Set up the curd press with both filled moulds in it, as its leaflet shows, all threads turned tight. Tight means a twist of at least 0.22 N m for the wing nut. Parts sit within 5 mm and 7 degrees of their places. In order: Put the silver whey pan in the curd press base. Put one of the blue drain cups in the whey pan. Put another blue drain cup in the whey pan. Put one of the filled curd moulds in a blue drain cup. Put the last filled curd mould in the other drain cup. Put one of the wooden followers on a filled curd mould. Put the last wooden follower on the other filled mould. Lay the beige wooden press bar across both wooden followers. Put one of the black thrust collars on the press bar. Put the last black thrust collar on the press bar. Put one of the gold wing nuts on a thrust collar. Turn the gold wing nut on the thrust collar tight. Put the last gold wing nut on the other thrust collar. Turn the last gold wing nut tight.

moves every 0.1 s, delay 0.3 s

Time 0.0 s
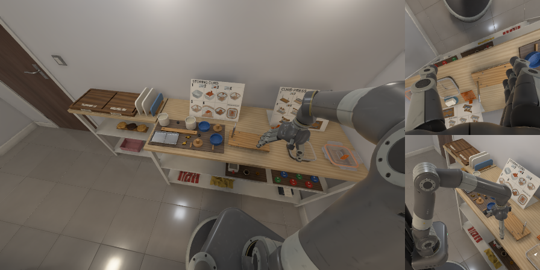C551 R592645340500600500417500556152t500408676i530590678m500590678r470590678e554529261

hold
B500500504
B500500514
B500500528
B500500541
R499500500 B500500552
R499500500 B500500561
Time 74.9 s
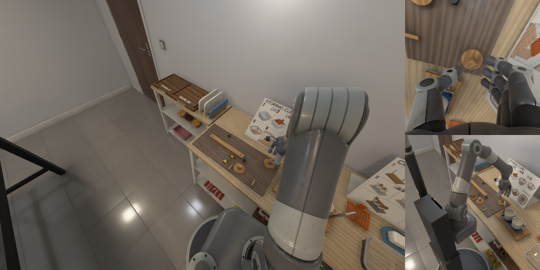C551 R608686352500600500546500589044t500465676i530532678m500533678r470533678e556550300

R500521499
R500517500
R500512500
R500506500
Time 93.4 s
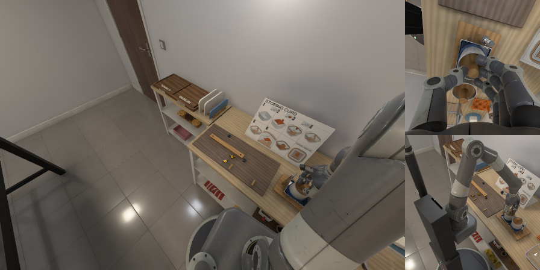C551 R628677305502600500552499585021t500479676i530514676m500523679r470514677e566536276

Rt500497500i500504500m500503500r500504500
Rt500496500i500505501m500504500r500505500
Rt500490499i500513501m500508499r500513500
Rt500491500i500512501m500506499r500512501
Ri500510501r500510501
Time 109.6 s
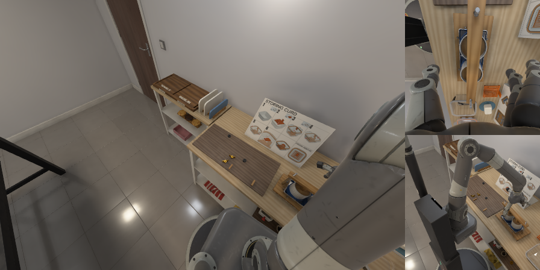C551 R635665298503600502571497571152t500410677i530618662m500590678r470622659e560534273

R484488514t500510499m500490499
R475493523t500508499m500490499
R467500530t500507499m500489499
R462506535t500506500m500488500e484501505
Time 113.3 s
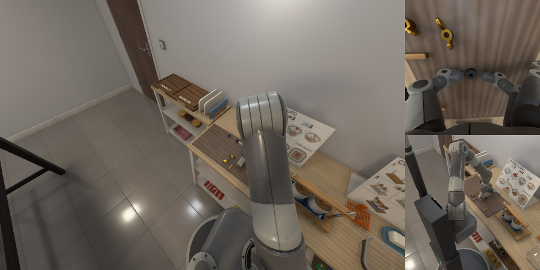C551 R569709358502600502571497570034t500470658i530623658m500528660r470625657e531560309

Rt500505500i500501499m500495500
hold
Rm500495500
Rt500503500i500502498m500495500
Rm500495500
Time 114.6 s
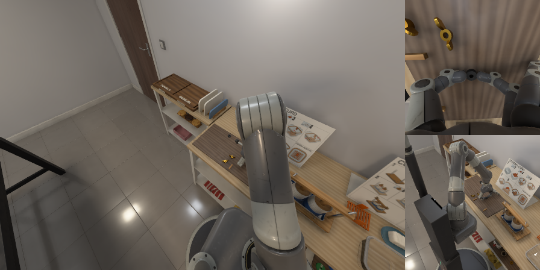C551 R569709358502600502571497570020t500475657i530620661m500518659r470621660e532561310

Rr500492505
Ri500498502m500496499r500492505
R499497499t500503499r500492505
R499490498r500492505
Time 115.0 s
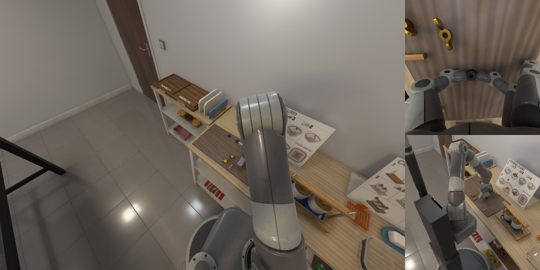C551 R569709358503600503572496570019t500475657i530613666m500518659r470613666e531561310

R502479497t500504499i500498501m500495498r500492505
R506468496i500497502r500494503
R510461492
R516457486i500496502
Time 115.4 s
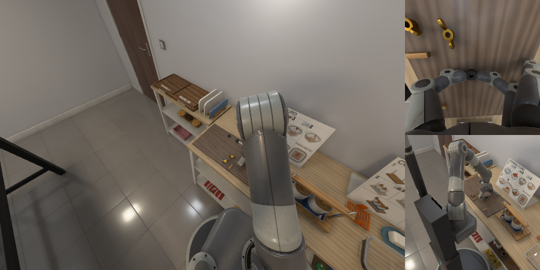C551 R569706358503600503571496570019t500476657i530611668m500518660r470605671e531559308

R521457481
R525459477
R529463474i500496502e510479471
R532467471
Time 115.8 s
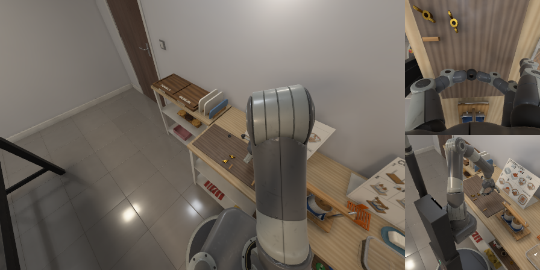C551 R575688353502600503571496570019t500476657i530607671m500518660r470600674e532549298

R533469470i500495502
R535472469
R536475468499501500500
R537477467
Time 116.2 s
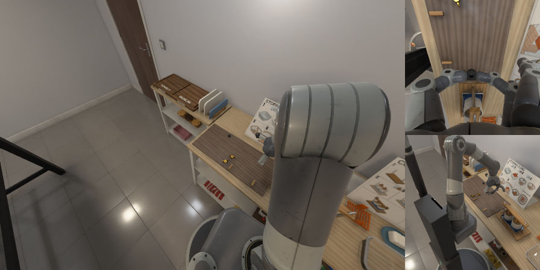C551 R587672341502600503571496570019t500476657i530603673m500518660r470600674e538538284

R537479466
R538481465499500499500
R539482465e510495485
R539484466
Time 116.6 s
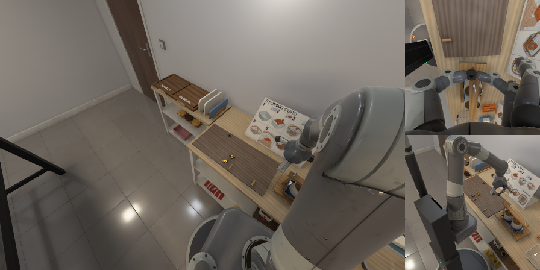C551 R603661327502600503572496569019t500476657i530600673m500518660r470600674e545532271

R539486466
R540488464
R540490464
R539492465
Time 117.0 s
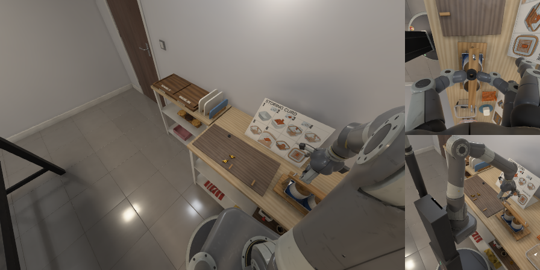C551 R620654311503600503572496569019t500476657i530600673m500518660r470600674e550529263

R540495465
R540497464
R539501465500501499500
R537505466e522510518
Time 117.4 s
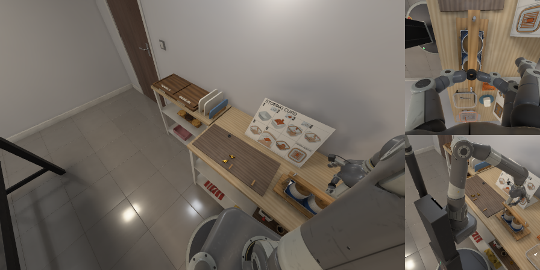C551 R637649296502600503572496569019t500476657i530600673m500518660r470600674e556529262

R531510472
R523515480
R515516486
R507513493
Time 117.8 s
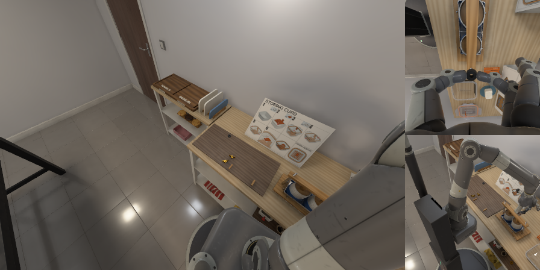C551 R655651279503600503572496569019t500476657i530600673m500518660r470600674e567534270

R502509498
hold
hold
hold
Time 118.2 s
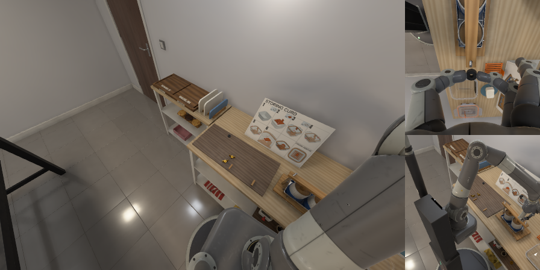C551 R659657275503600503572496569019t500476657i530600673m500518660r470600674e572536273

hold
hold
hold
R500505500498500502500
R500510500496501503500
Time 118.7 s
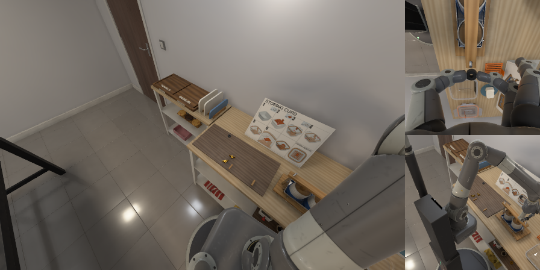C551 R659657275503600503572496569019t500476657i530600673m500518660r470600674e573536273

R500513501497501503500
R499513500498500502500
R500511499
R500508500
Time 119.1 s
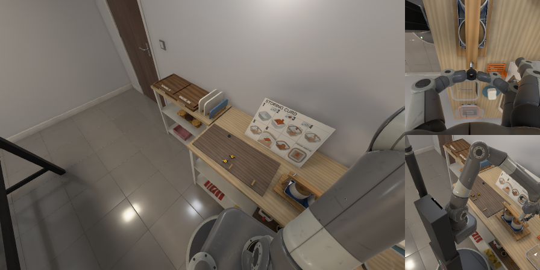C551 R659660275500600499573500568019t500476657i530600673m500518660r470600674e574538276

R500507501
R500508500
R500511499
R500513500
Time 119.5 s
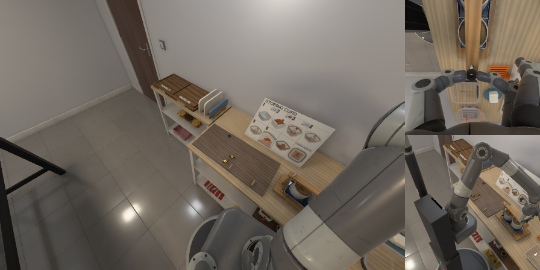C551 R659665275499600498573502568019t500476657i530600673m500518660r470600674e578541279

R499512500
R500510500
R500506500
hold
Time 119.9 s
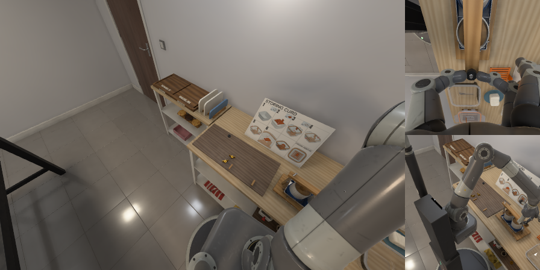C551 R659670275499600498573502568019t500476657i530600673m500518660r470600674e580542280

hold
hold
Rt500502499m500498499
Rt500501500m500499500
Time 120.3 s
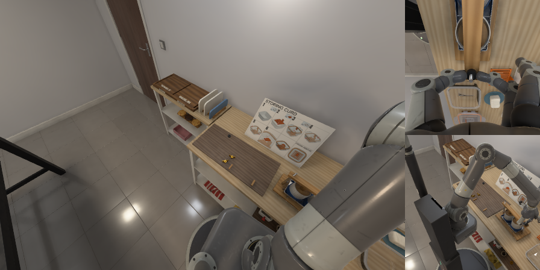C551 R659672275499600498573502568019t500476657i530600673m500518660r470600674e581543281

Rt500498500m500501500
Rt500497500m500503500
Rt500495500m500504500
Rt500495500i500507496m500507500r500507496
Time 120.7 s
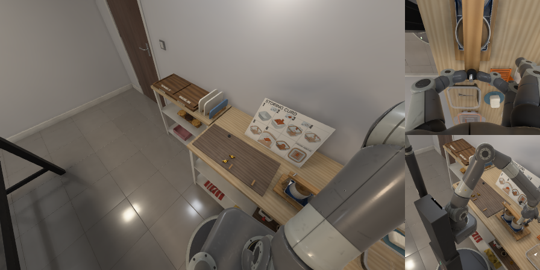C551 R659672275499600498573502568020t500476658i530600673m500519660r470600674e581543281

Rt500498500i500516491r500515491
Ri500518489r500516490
Ri500515489r500514490
Ri500509492r500511492
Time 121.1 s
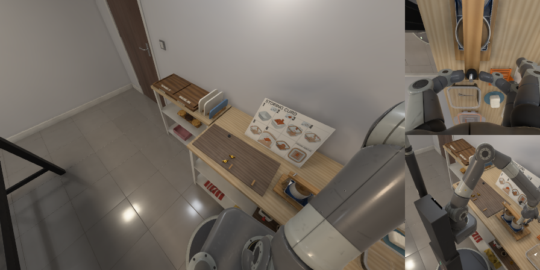C551 R659672275499600498573502568030t500471658i530604671m500524660r470604672e581543281

Ri500506495
Ri500504497r500504496
hold
Rr500501499
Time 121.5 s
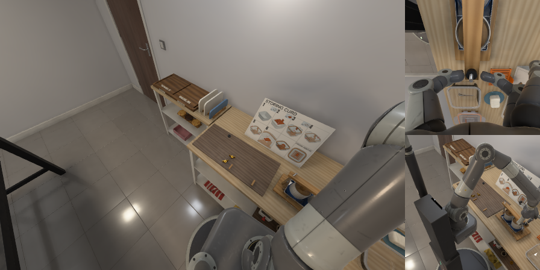C551 R659672275499600498573502568032t500471658i530621659m500527660r470622659e581543281

hold
R500495501t500499500
R499488502
R494480507
